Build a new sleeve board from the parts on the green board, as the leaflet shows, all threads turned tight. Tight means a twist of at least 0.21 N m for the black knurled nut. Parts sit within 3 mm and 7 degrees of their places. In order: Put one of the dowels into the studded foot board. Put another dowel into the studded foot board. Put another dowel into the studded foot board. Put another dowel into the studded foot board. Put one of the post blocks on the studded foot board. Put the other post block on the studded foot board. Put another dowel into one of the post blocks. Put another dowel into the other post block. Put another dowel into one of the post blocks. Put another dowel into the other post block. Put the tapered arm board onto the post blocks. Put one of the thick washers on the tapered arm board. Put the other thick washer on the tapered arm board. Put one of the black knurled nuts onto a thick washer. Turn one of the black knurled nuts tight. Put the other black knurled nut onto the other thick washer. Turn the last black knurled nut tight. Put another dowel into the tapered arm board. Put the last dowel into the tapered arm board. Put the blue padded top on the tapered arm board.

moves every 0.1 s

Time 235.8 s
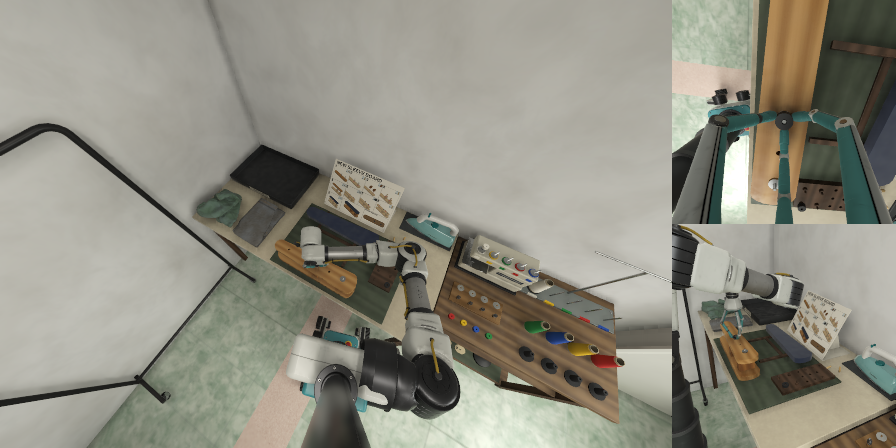C560 R477763348500600500572500569025t500481699i515512700m485510699e566688327

R498499499500432500500t500498500i502499500m498502500
R498500499500430500500t500497500i503499500m497502500
R499499499500430500500t500498500e499481506
R499499500500430500500
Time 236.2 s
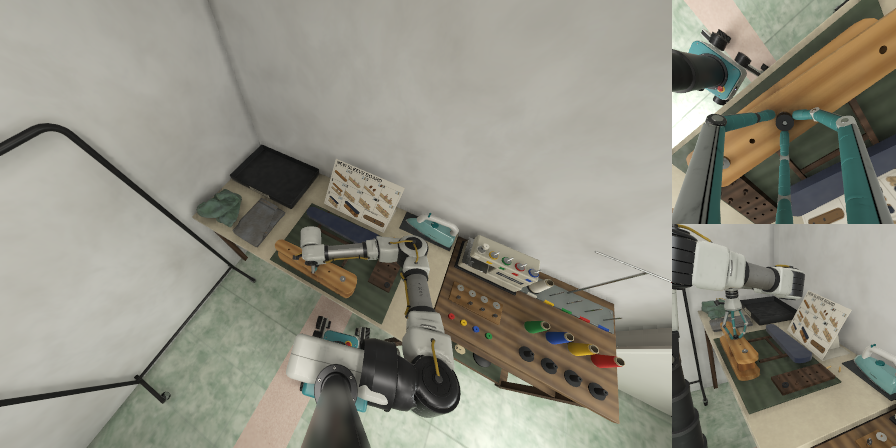C560 R476763348500600500500500600031t500478699i518511700m482512699e566681330

R499499500500430499500i502501500m499500500
R499499500500430500500m499500500e499481505
R499499499500430500500t500499500m498500500
R499499499500430500500
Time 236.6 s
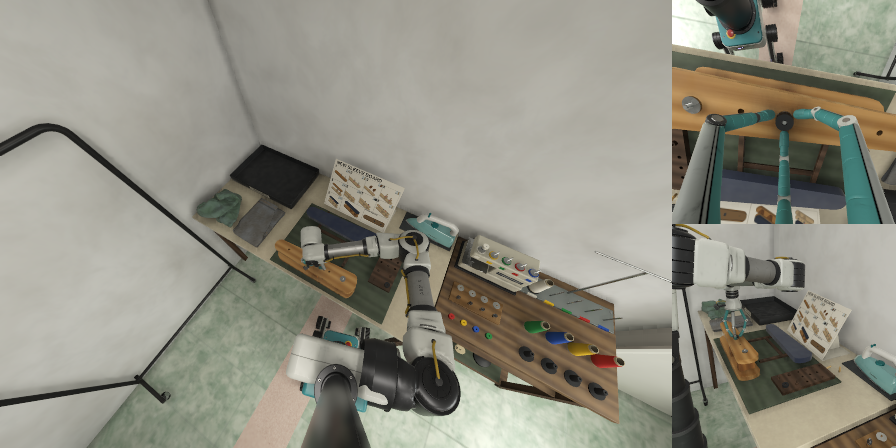C560 R476763348499600500427499569033t500477699i520512700m481512699e566675331

R499499499500430500500
R499499499500430499500e496483504
R498499499500430500500
R499499500500430500500
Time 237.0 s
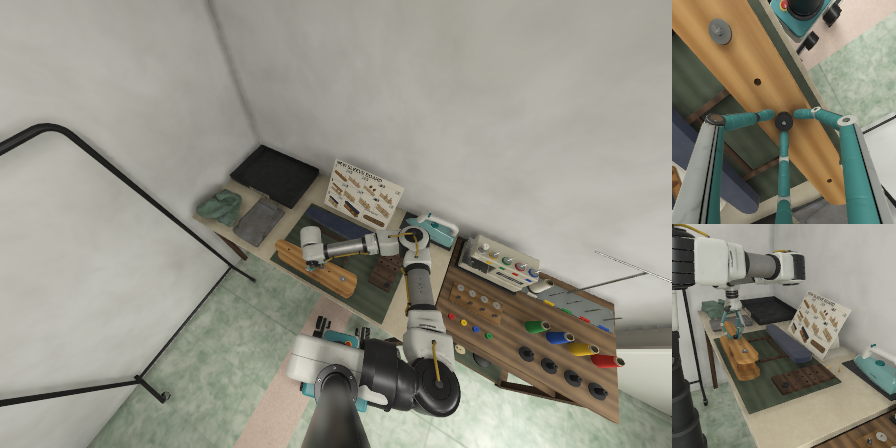C560 R476763348500600500400500495034t500477699i520512700m480512699e565669332

R499500499500430500500
R500499500500430500500e497487502
R499500499500430500500
R499499500500430500500
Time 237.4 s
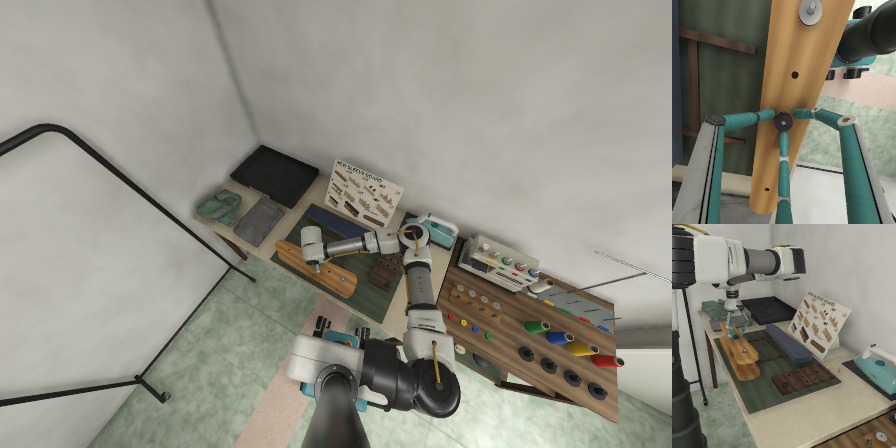C560 R476763348499600500435499424034t500477699i520512700m480512699e564665333

R499499499500430500500
R499499499500430500500e495488502
R499499499500430500500
R498499499500430500500
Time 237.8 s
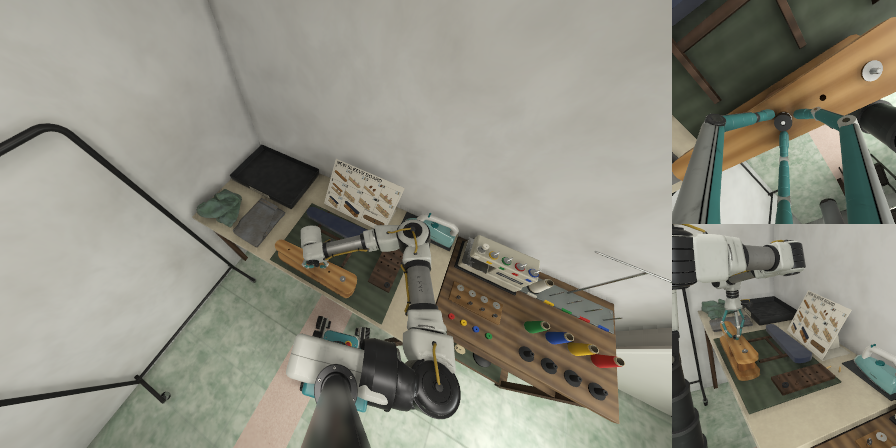C560 R476763348500600499511499401034t500477699i520512700m480512699e563661334

R498500499500434500500
R499499500501453500500
R499499500501474500500
R499499499
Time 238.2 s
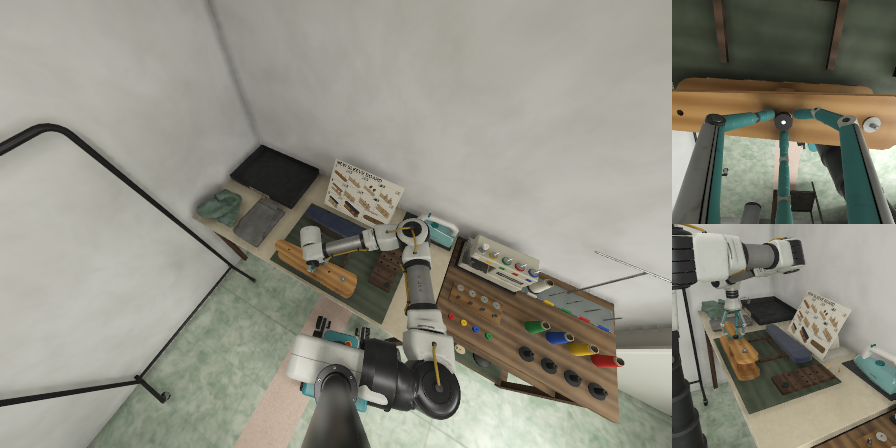C560 R476763348500600500558500419034t500477699i520512700m480512699e562660334

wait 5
R499500499
hold
hold
R499500500500501500500t500505500i495497499m504497500
R499500500500503500500t500510500m509495500
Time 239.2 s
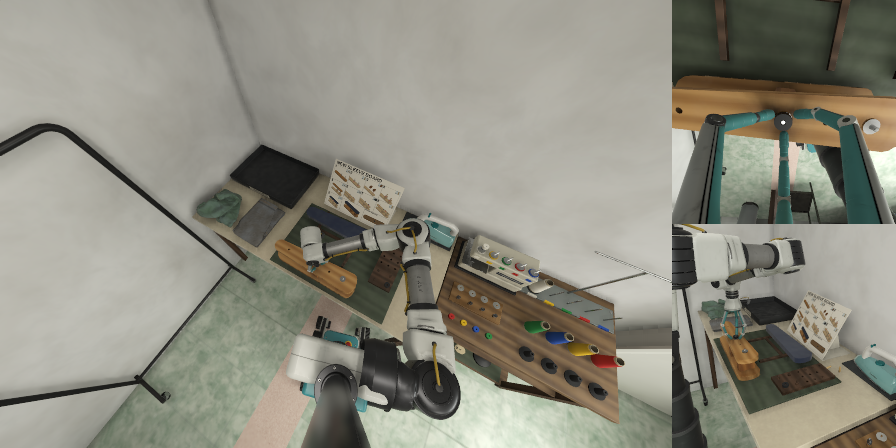C560 R476763348500600500559500419032t500478699i519512700m480511699e562660334

R499500500500505500500t500504500m504498500
R498499499500510500500t500499500i496497500m500501500e499500500
R499499499500528499500t500504499i497498499m504497498
R499499499500547500500t500511497i490494497m512492496
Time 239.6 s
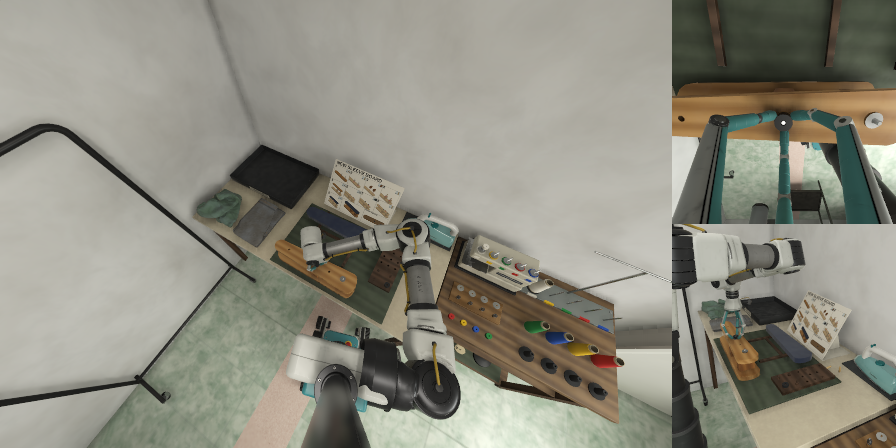C560 R476764349500600500548500412024t500481699i516509699m484510699e562660334

R498500499500561500500t500514496i486492494m516490494e503508499
R499500499500567500500
R499499499500569500500i486492495m513489495
R499499499500569500500i486493495e502509499
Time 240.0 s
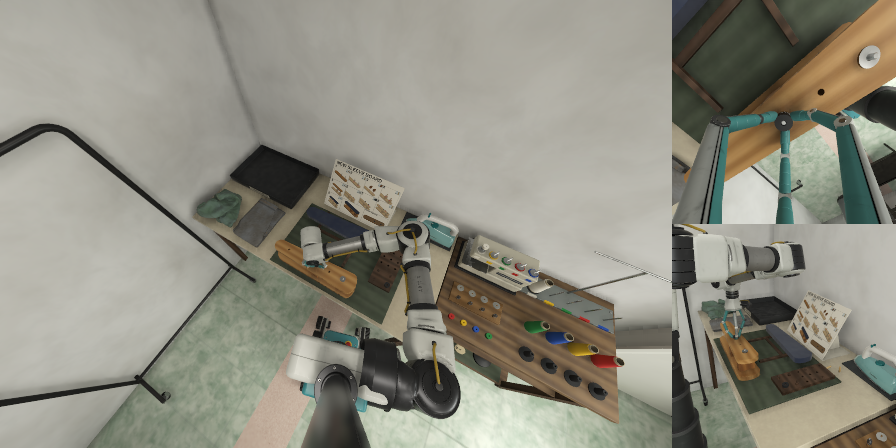C560 R476764348500600500477500403021t500483699i515508699m486510699e563663333

R499499499500569500500
R499499499500569499500
R499499499500570500500
R499499499500570500500e503512498
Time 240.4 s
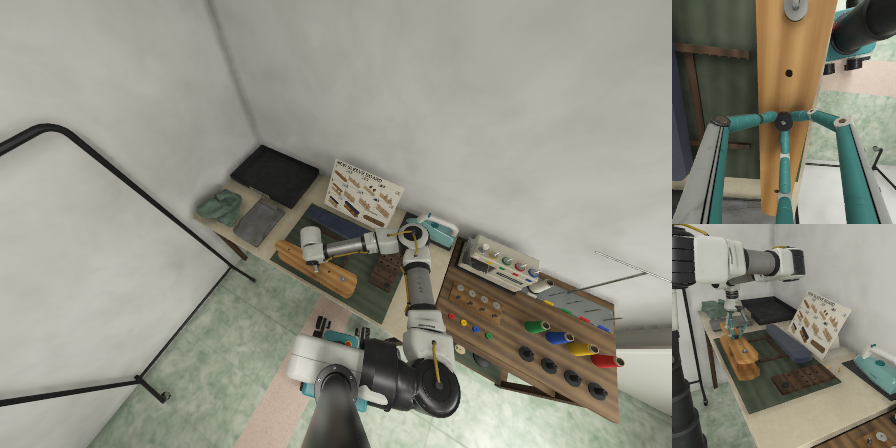C560 R476764348500600500414500449021t500483699i514509699m486510699e564667333

R499499499500570500500
R499499499500570500500
R499499499500570500500
R499499499500569500500e502513497
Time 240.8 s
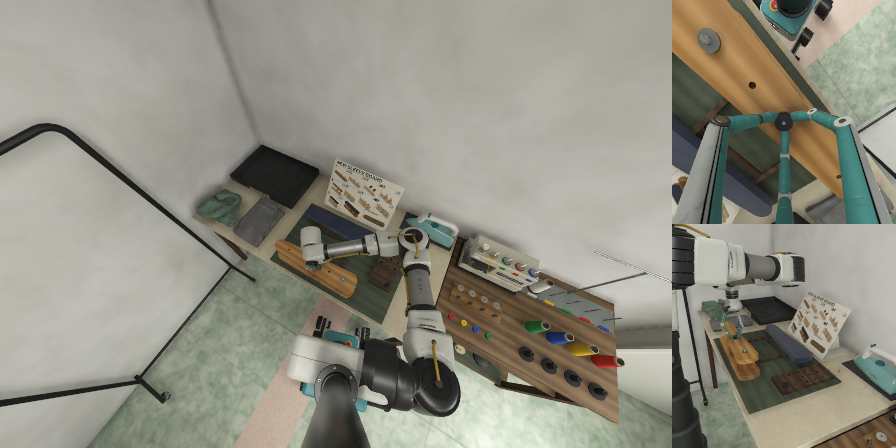C560 R476763348500600500404500527021t500483699i514509699m486510699e565672332

R499499499500569500500
R499499499500569500500
R499499499500570500500
R499499499500570500500e502516496
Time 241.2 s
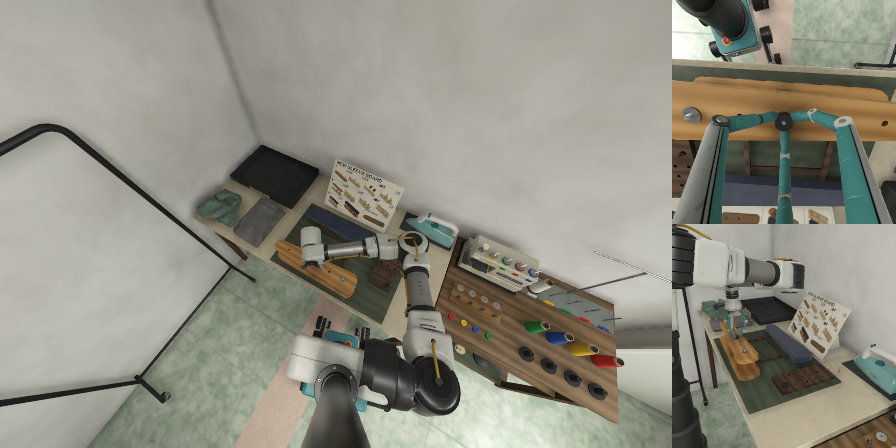C560 R476764348500600500453500588021t500483699i514509699m486510699e566677331

R499499499500570500500
R499499499500569500500
R499499499500569500500
R499499499500569500500e500518494
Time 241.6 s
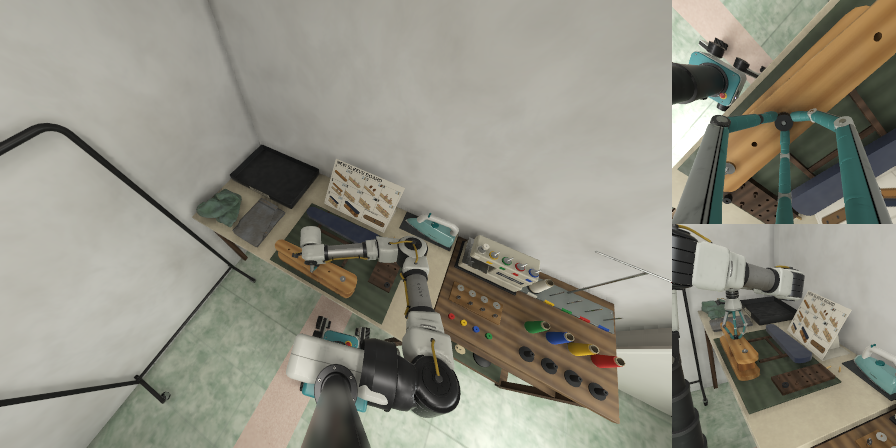C560 R476763348500600500531500595021t500483699i514509699m486510699e566683329

R499499499500570500500
R499499499500566499500i487492495m514488494
R499499499500547499500
R499498499500526499500
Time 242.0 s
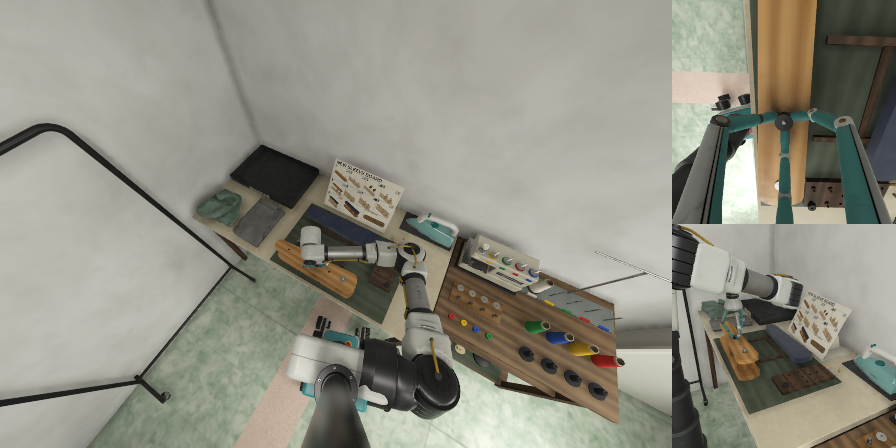C560 R476764349500600500587500549021t500483699i515509699m486510699e565689327

R499498499501509500500
hold
hold
R499499499500500500500
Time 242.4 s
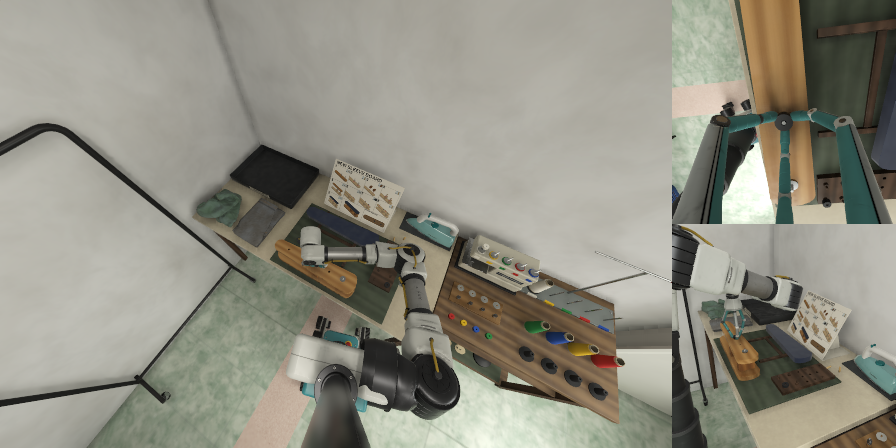C560 R476763349500600500591500542021t500483699i515508699m486510699e565690326

R499499499500499500500t500506498i493496498m507494498
R499499499500497500500t500499500i500500501m500500501
R499499499500484500500i501500500m499500500
R499499499500464500500t500499500i501501500m499501500e500487505
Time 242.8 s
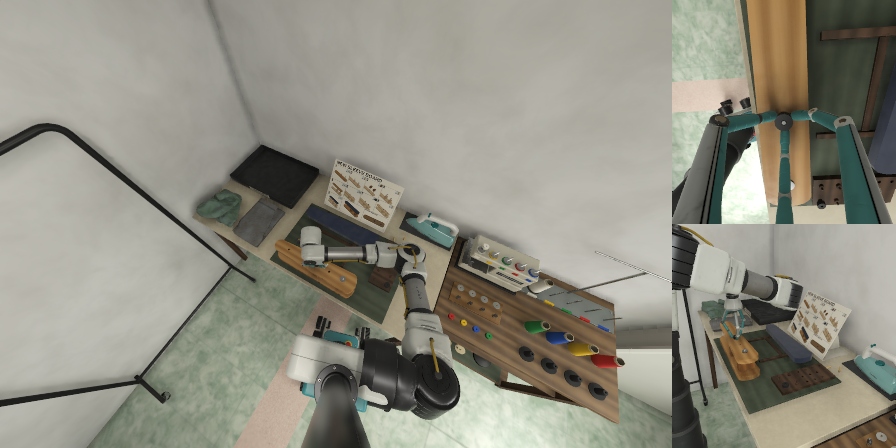C560 R476763349500600500586500551025t500481699i516510700m485510700e566690327

R499500499500447500500t500498500i502501499m498501499
R498499499500437500500t500497500m498502500
R499500499500434500500t500497500i503501500m497502500e500479507
R499499499500433500500i502501500
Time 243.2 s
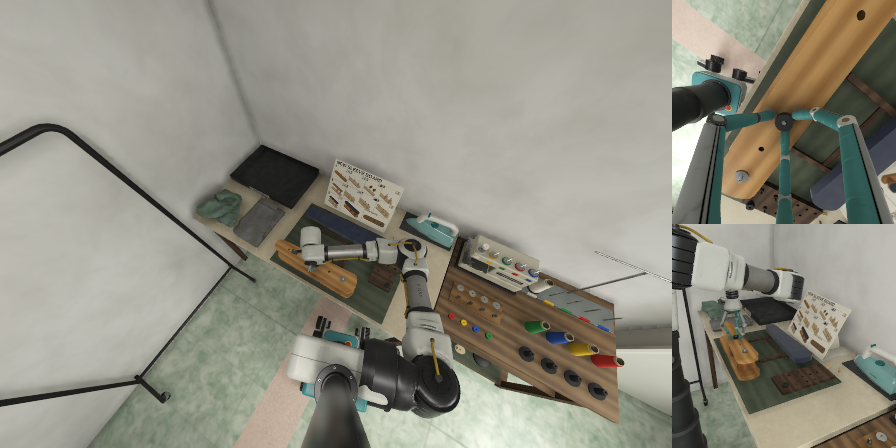C560 R476764349500600500532500595031t500478699i519511699m482512699e566684329

R499499499500433500500m498500500
R499499499500433500500t500499500i501500500m498499500
R499499499500433500500e499483505
R499499500500434500500
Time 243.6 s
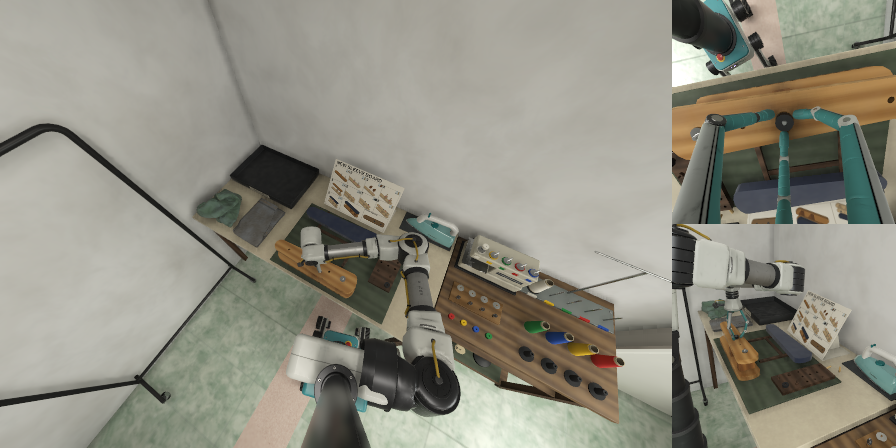C560 R476764349500600500456500590033t500477699i520511699m480512700e566678330

R499499499500434500500
R499499499500433500500e498484504
R499499499500433500500
R499499500500433499500
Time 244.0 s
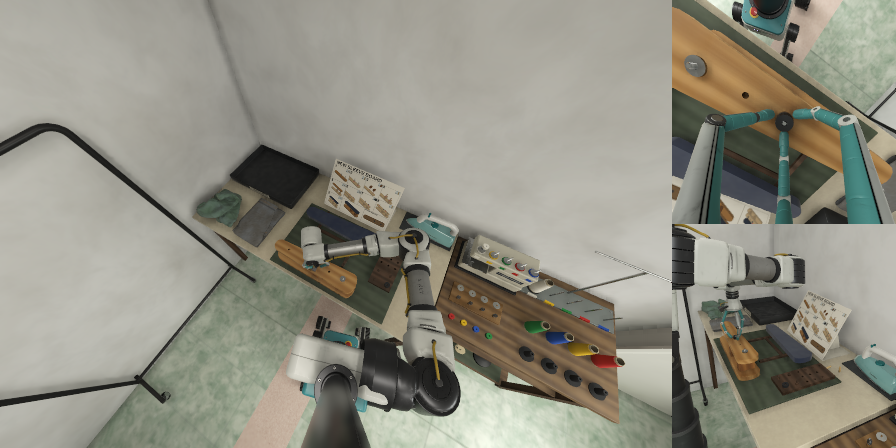C560 R476763348499600500406499534033t500477699i520511699m480512700e565672332

R498499500500433500500e497485503
R499500500500433500500
R499500499500433500500
R499499499500433500500
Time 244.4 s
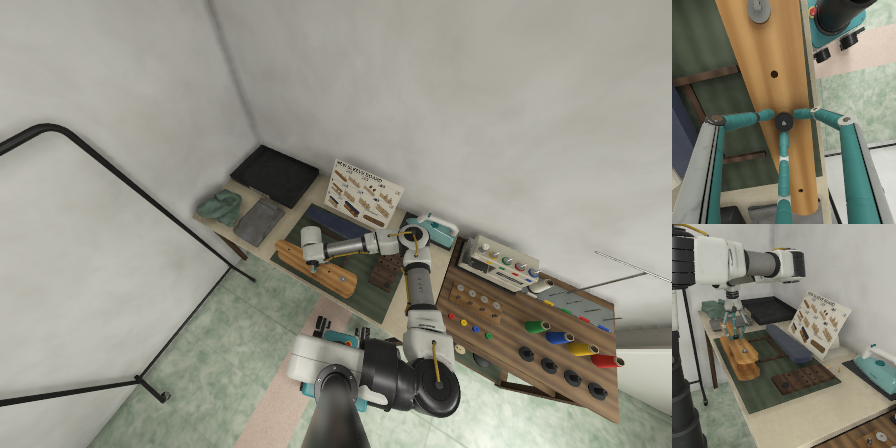C560 R476764349500600500409500458033t500477699i520511699m480512700e564667333

R499499499500433500500e497488502
R499499499500433500500
R499499499500433500500
R498499499500433500500
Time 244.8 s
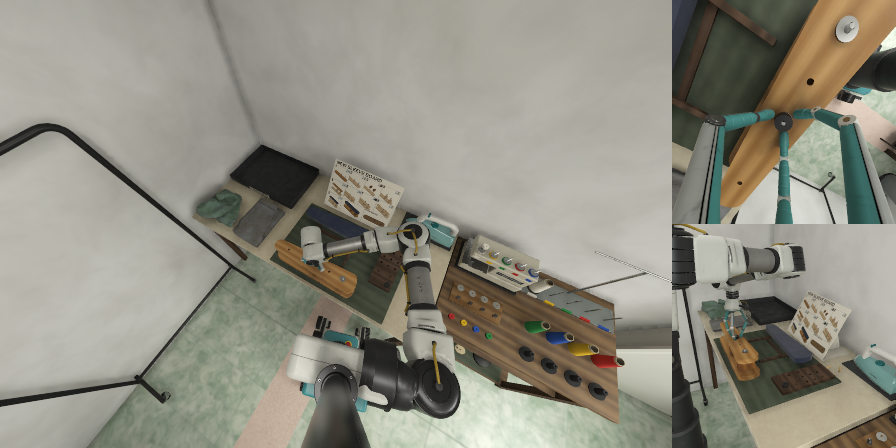C560 R476764348500600499465499406033t500477699i520511699m480512700e563664333

R499499500500433500500e495487502
R499499500500433500500
R499499499500445500500
R499499499500466500500
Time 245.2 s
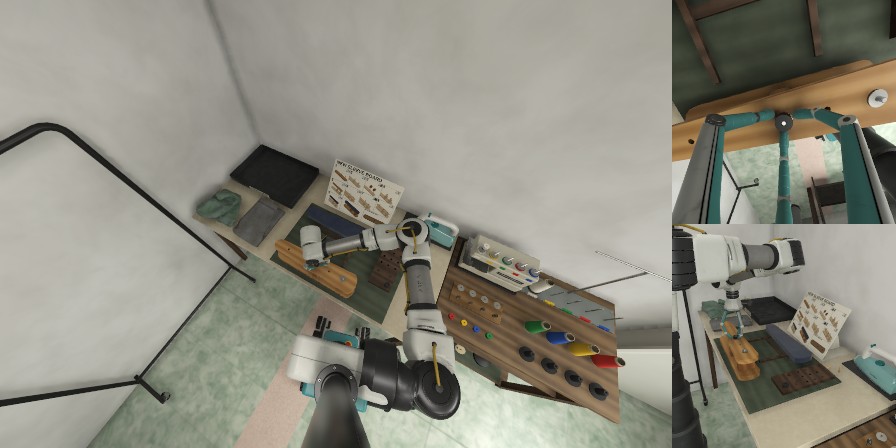C560 R476763349500600499535499406033t500477699i520511699m480512700e562659334

R499499499500485500500
hold
hold
hold
R498500499500501500500t500503500i498499500m502498500
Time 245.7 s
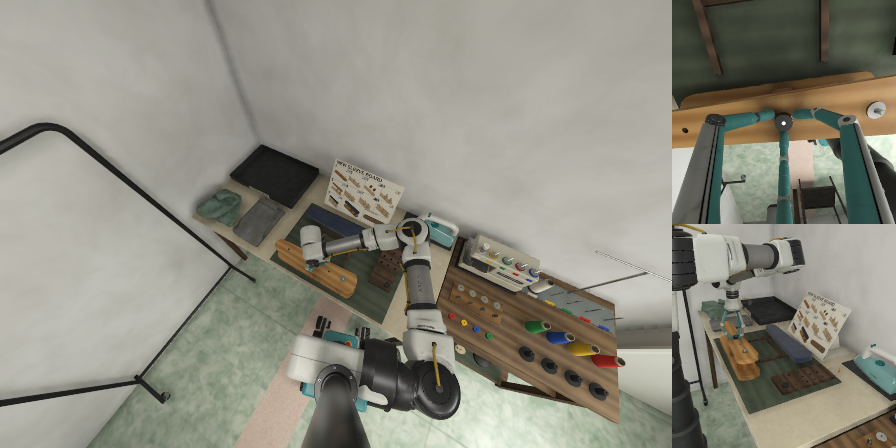C560 R476763349500600499542499409033t500477699i520511699m480512700e561659334

R498500499500502500500t500508500i494497500m504497500
R498500499500505500500t500505500i497498500
R498499499501509500500t500505500i497498500m505498500
R499499498501522500500t500501500i499500500m501500500
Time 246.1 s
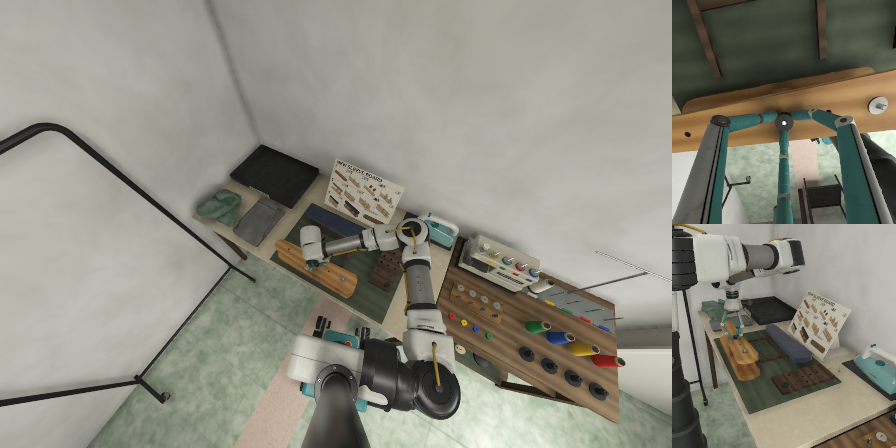C560 R476763349500600500535500406025t500482700i517509699m484510700e561659334

R499499499500536500500t500508498i490495497m509495497
R499499499500547500500t500515495i481490493m516489493
R500499499500552500500t500520493i477488491m522487491e503505499
R500499499500553499500m520488491
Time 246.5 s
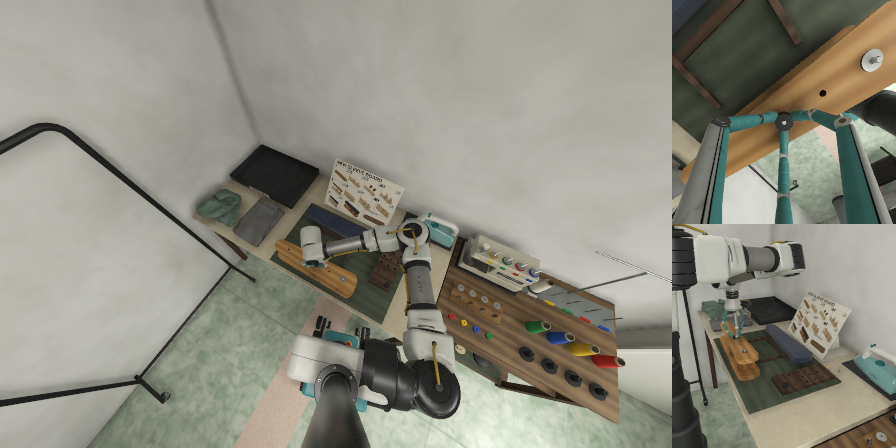C560 R476763348499600500483500401021t500483699i515509699m486508699e563662333

R499499498500552499500i478487491
R499499498500548500500t500518494m521489492
R499499498500542500500
R499499498500538500500
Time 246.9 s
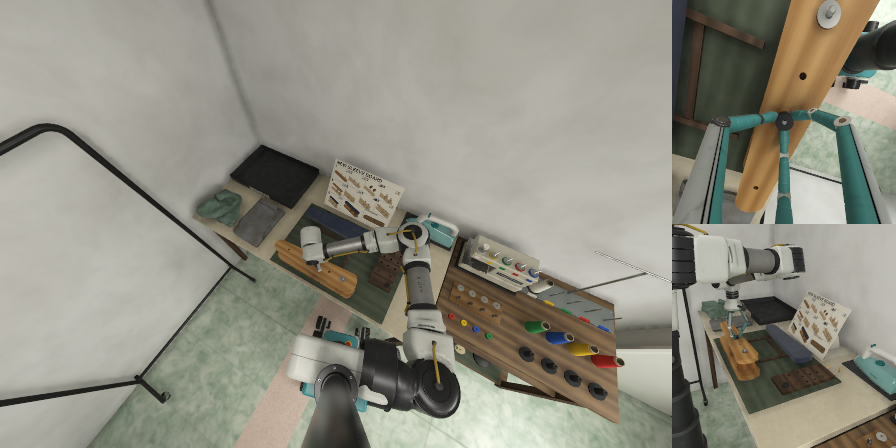C560 R476764349500600500435500424021t500483699i516508699m486508699e563665333

R499499498500536500500
R499499498500536500500
R499499497500536500500e502505499
R499499497500536500500i476490490m518488492
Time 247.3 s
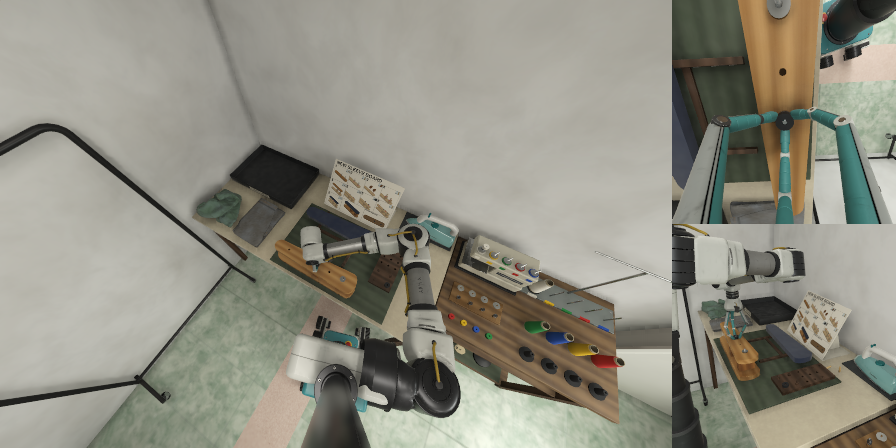C560 R476764349500600500410500457021t500483699i517507699m488509699e564667332

R499499497500536500500
R499499497500536500500
R499499498500536500500i475491490m516486492
R498499498500536500500i474493490m515484492e501505499
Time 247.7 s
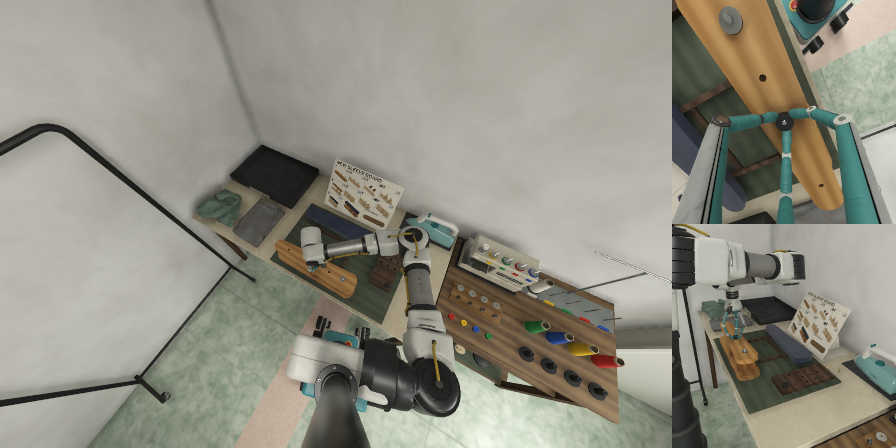C560 R476764348500600500400500498021t500484699i517504698m489512699e564669332

R498498499500536500500i474495491m515481492
R498498499500537500500i473497491m514479492
R498498499500537500500i472500492m512477492
R498498500500537500500i472503492m511474492
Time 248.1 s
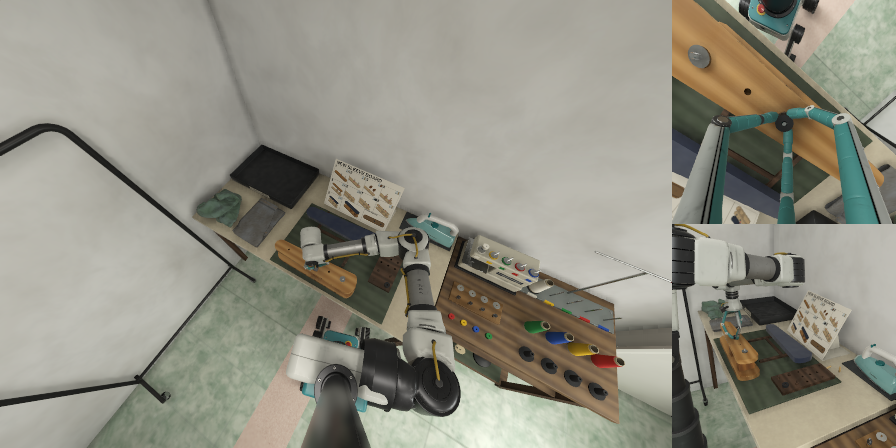C560 R476764348500600500408500539020t500484699i516502698m489514699e564671332

R498498500500536500500
R498499500500536500500i472504491m511473491
R499499500500535500500t501517494i471505491m510472491e501505499
R499499500500529500500
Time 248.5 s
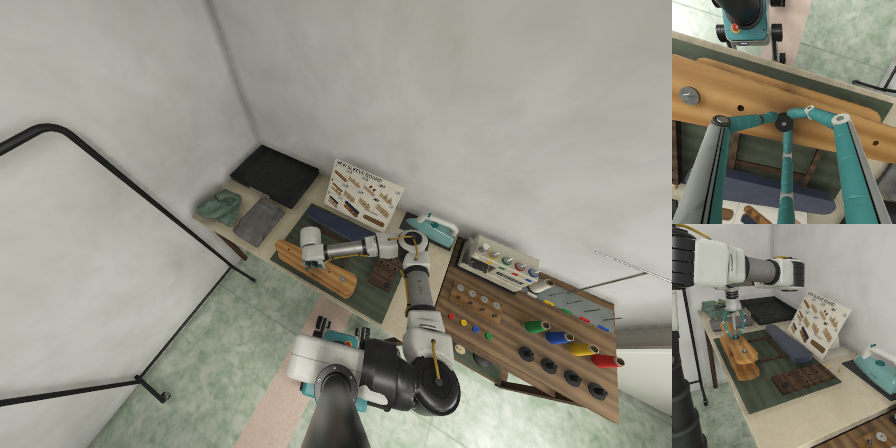C560 R476764348500600500430500572020t500484699i516502698m489513699e565674332

R499498500500521500500
R499499499500499500500
hold
hold
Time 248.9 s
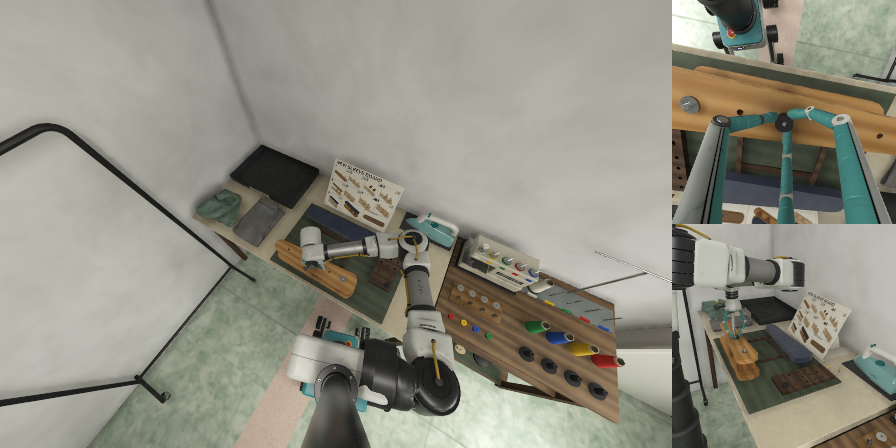C560 R476764348499600500433500574020t500484699i515503698m488513699e565674332

R499499500
hold
hold
R499499500500507500500
R499499500500515500500
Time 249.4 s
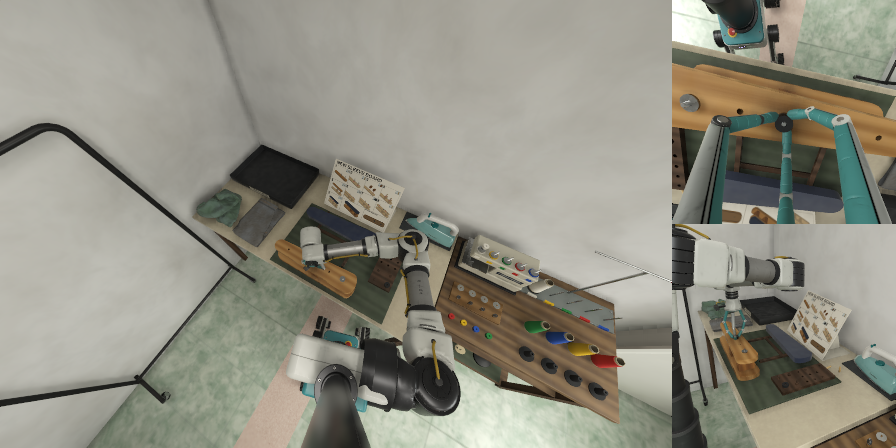C560 R476764348500600500433500574020t500484699i515503698m488513699e565674332

R500499500500521500500
R500499500500524500500
R499499499500499500500
hold
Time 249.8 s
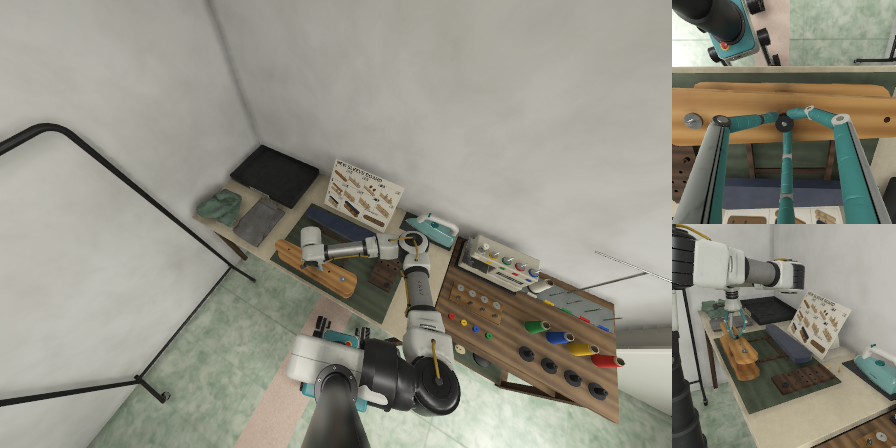C560 R476764348499600500448500585020t500485699i516503698m488514699e566676331

hold
hold
hold
R499499500500495500500t501514495i477502493m513477492
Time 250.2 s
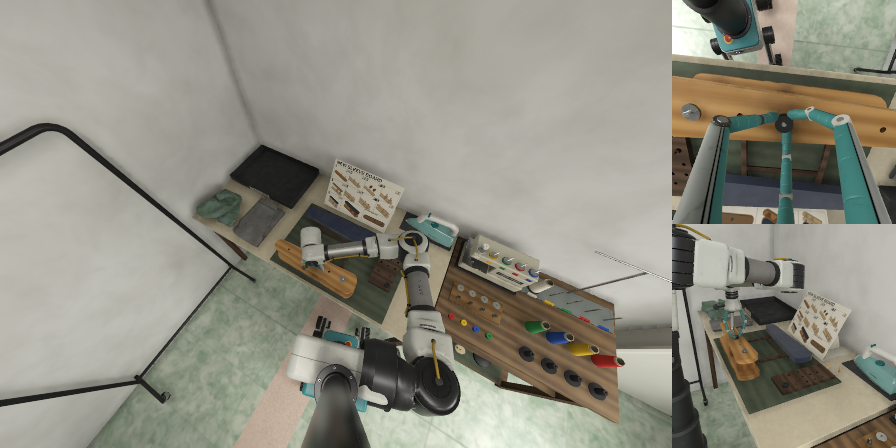C560 R476764348499600500440500580020t500485699i515504698m487513699e565675331

R499499500500490500500t500506498i491501497m506491497
R499499500500490500500t500499500i501500500m499500500
R499499500500493500500t500499500i501501500m499501500
Rt500498500i501501500m498501500
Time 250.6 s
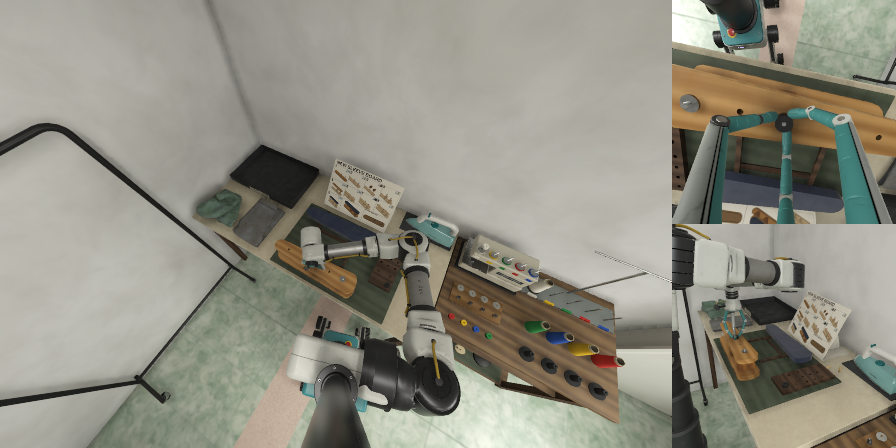C560 R476764348499600500432500573024t500483699i517504699m485514699e565675331

Rt500498500i501502500m498501500
Rt500496500i503503500m496502500
Rt500494500i505507500m495500500
Rm495499500
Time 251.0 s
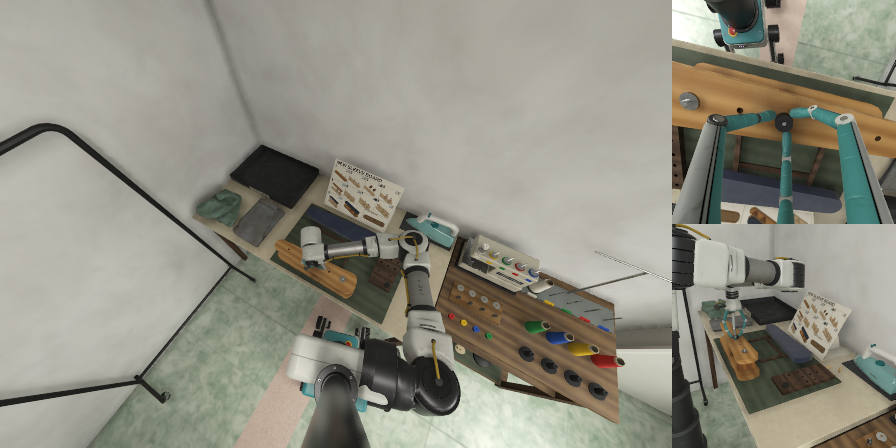C560 R476764348499600500431500573032t500478699i520507699m482516699e565675331

Rt500497500m497498500
R499494498t500497501i501503501m497499501
R500484498500499500500
R511475496500493500500m499500500
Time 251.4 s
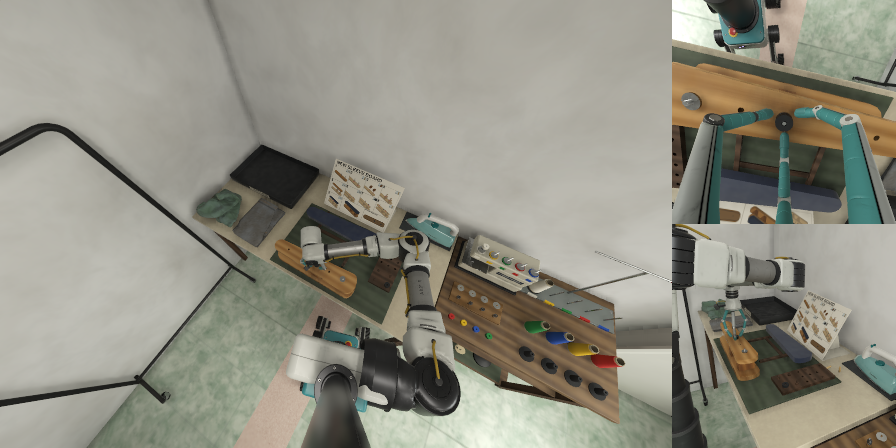C560 R476762348499600500431500572040t500474700i523513699m477514700e566674331

R528473493500483500500e529477499
R545477490500474499500
R557484487500468499500
R562491485500466500500
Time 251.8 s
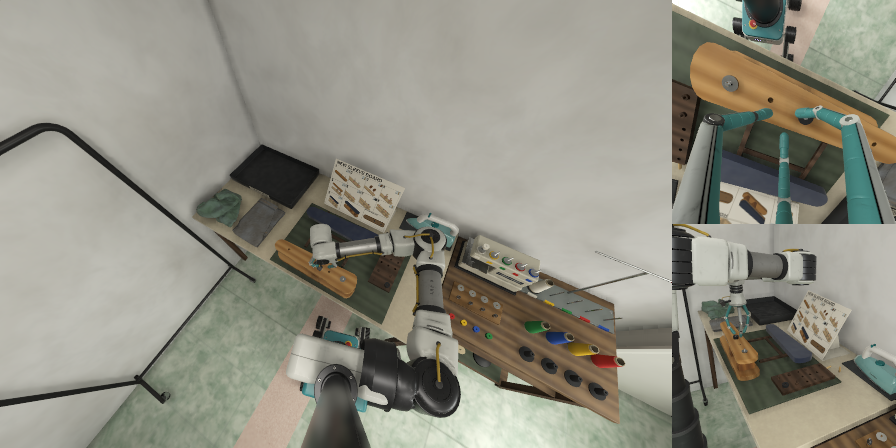C560 R489754346500600500415500553040t500474700i523513700m478514699e579667330

R563496485500466500500
R563500485500466500500
R563503485500466499500e556488472
R563505485500465499500
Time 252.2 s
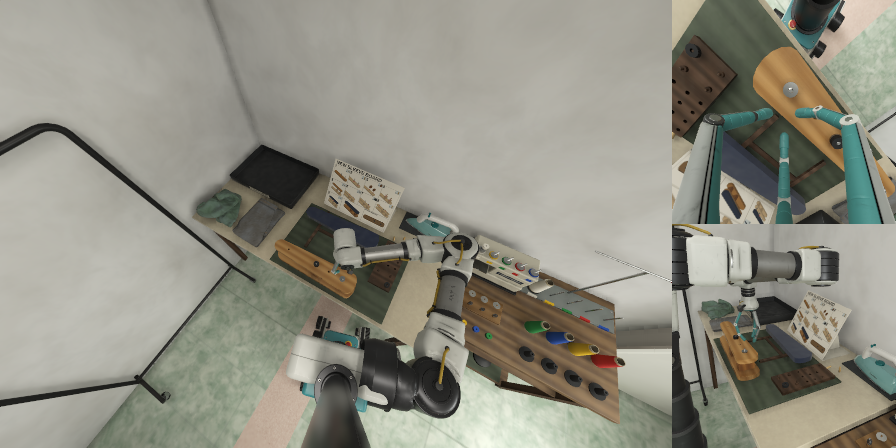C560 R510754341499600500401499516040t500474700i523513700m478514699e599663322

R562507486500465499500
R562509486500466499500
R561511485499466499500
R561514485500466499500e545494457
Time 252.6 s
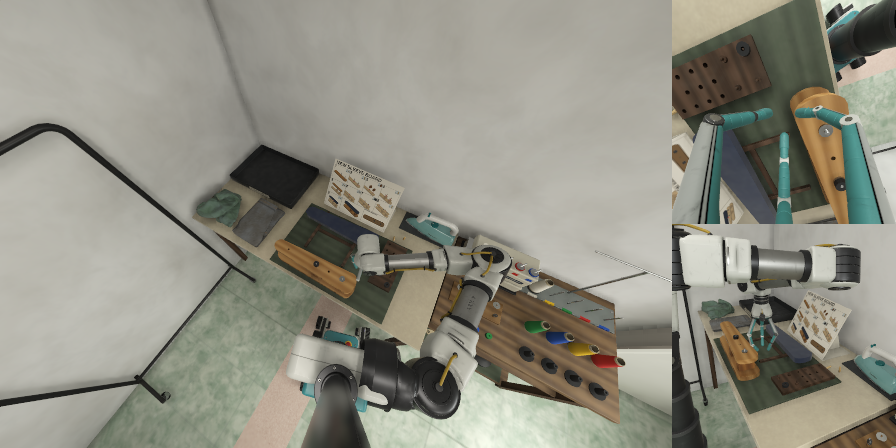C560 R531757337499600500403499476040t500474700i523513700m478514699e616660310

R560516486500465499500
R559521486500465499500
R557525487500465499500
R552532488500466500500
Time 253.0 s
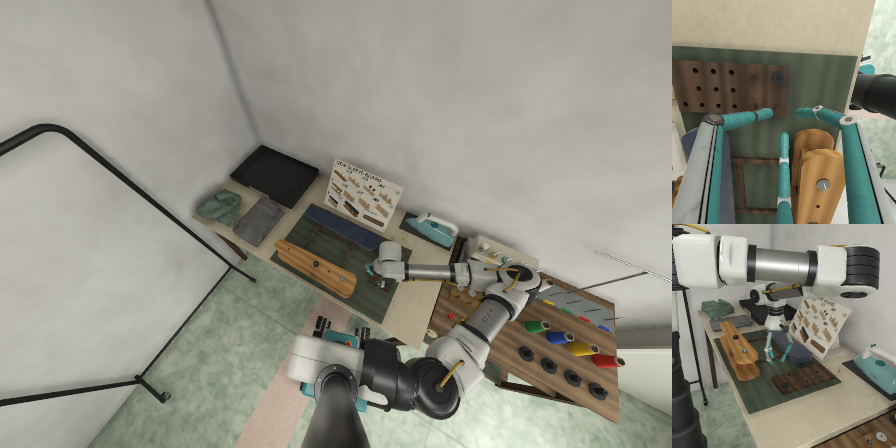C560 R552764333500600500420500440040t500474700i523513700m478514699e629660296

R544538489500467500500
R531540492500473500500
R517536495500482499500e503511493
R506527498
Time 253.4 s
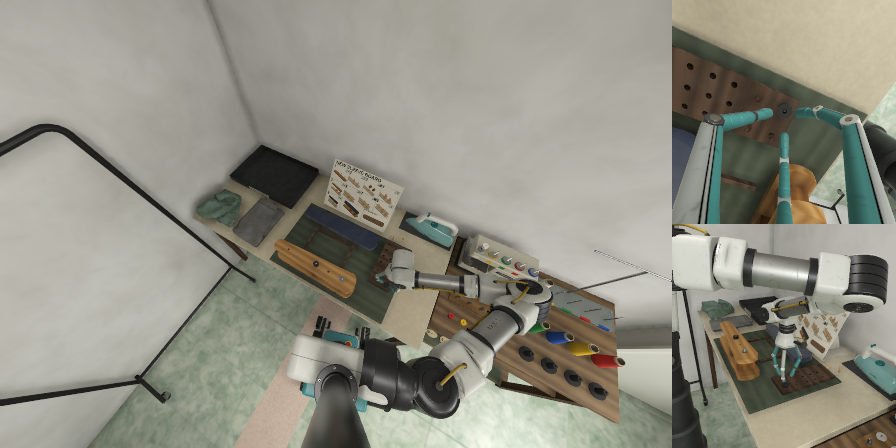C560 R564777330499600500444499417040t500473700i523513700m478514699e633663288

hold
hold
hold
hold
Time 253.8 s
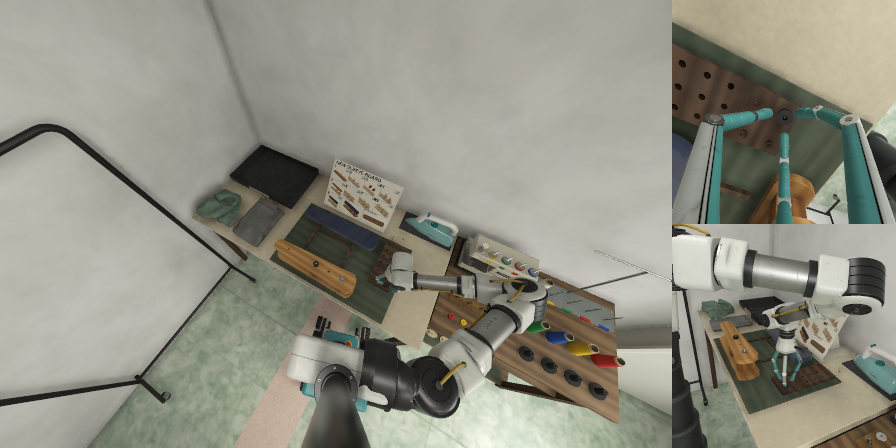C560 R564781330500600500446500416040t500473700i523513700m478514699e633665289

R498505498t500503500i498499500m502498500
R498510498t500505499i495497499m505497499
R498513498t500502500i498499500m501499500
R499512499
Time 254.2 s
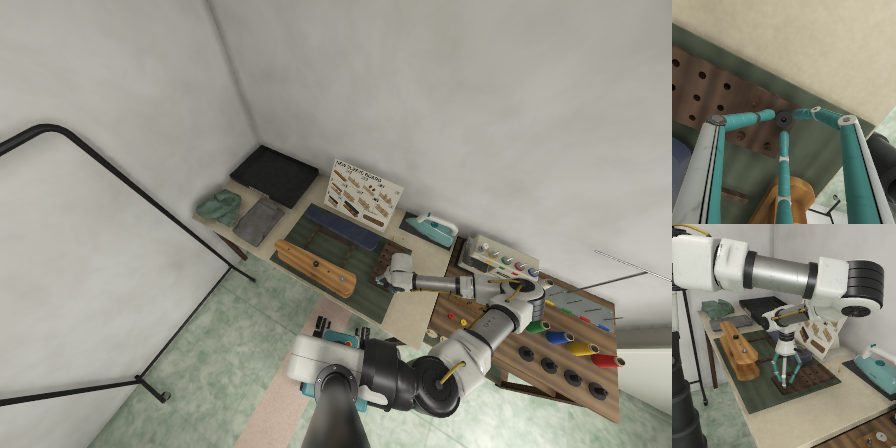C560 R564783330500600500446500416032t500477699i519511699m481511699e632666289

Rt500499500
hold
hold
hold
Rt500505500i496497500m504498500
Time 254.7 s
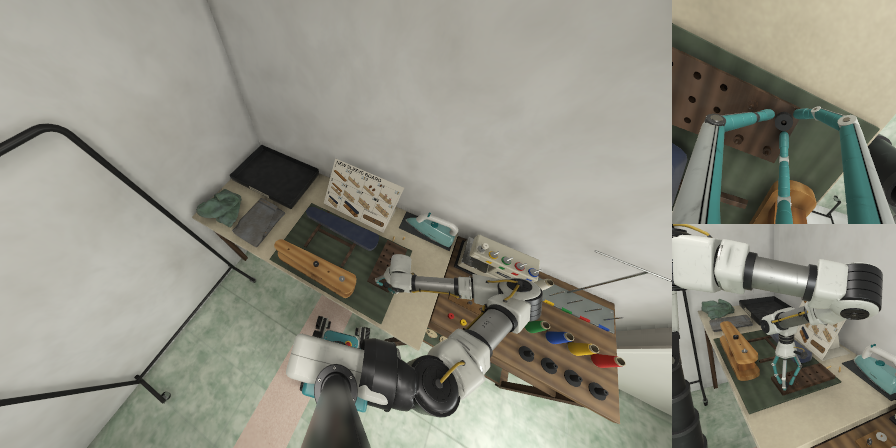C560 R564785330500600500446500416035t500476699i520512700m479512699e632668289

hold
Rt500505500i496497500m504498500
Rt500505500i495498500m504497500
Rt500505500i495498500m504497500
Rt500499500i499500500m500499500
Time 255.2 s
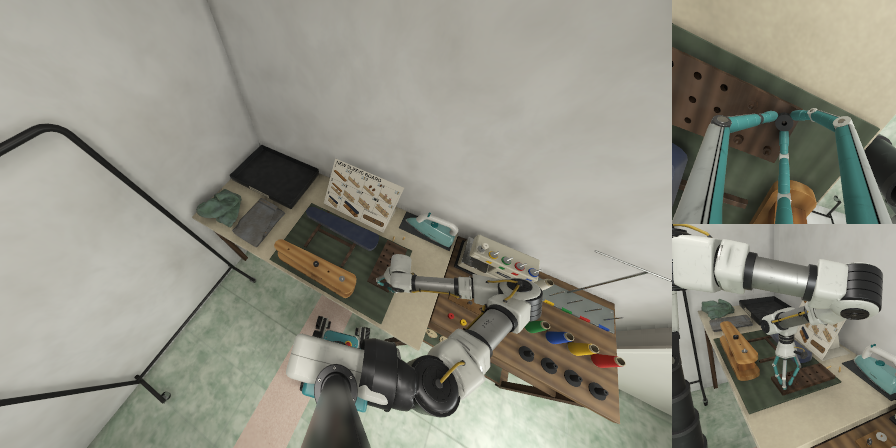C560 R564785330500600500446500416024t500482700i516509700m484510700e632668289

Rt500505498i493496497m506496498
Rt500510496i487492494m513493495
Rt500513496i485491494m516492494
hold
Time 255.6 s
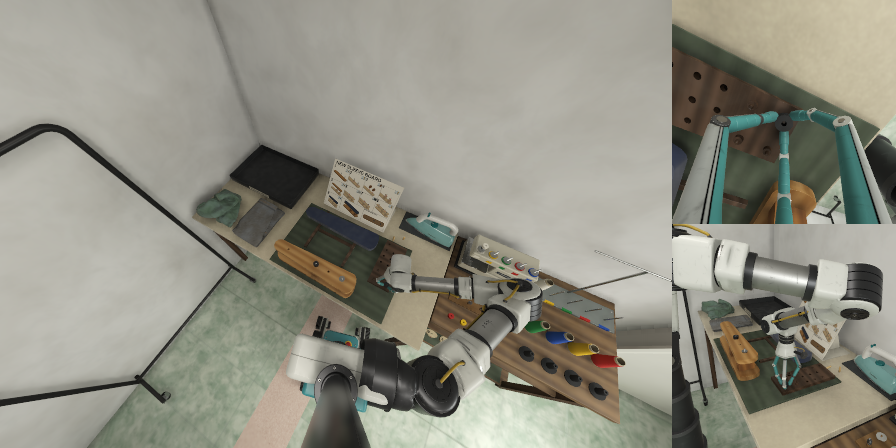C560 R564785330500600500446500416021t500483699i515508699m485509699e632668289

R498493499
R498483499t500509498i488494496m512493496
R497469500500493500500
R494457500500481500500m512492496
